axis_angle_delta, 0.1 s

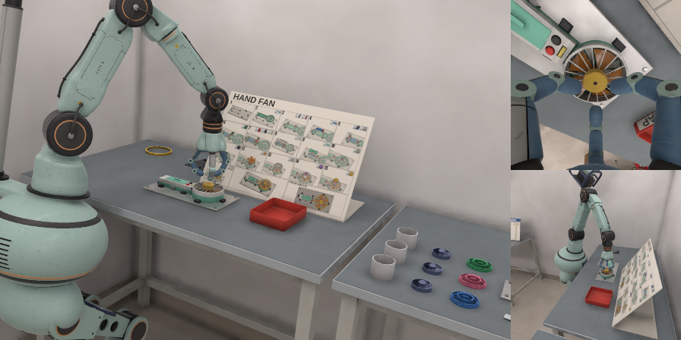R 311 -240 75, -1 -1 -100, 18 -98 1, 38, tips 0 -27 132, 23 13 133, -23 13 132. Base. Camera -1097 -1137 646, 84 44 -30, 49 -87 9

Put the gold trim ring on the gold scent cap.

position: 0.9 2.7 0.6; rotation: 0.02 -0.06 1.00 0.3; gripper: 4.9; thumb: 0.0 -0.7 0.4; index: 0.9 0.5 0.6; middle: -0.9 0.5 0.7
base: 0.0 0.0 0.0
